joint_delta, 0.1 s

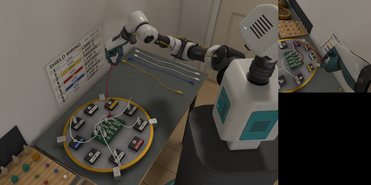R joints 26 57 127 56 -98 36, 450 -364 373, 3 7 -100, 100 -7 2, 0, tips 17 36 124, 16 58 126, 7 45 62, -10 43 55, -22 42 51. Torso joints 434. Base. Camera 394 565 1142, -4 -69 -72, -100 6 0

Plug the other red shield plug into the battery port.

R501511529552520553499t499511496i502488496m500500500r500500500l501499501 B500500500
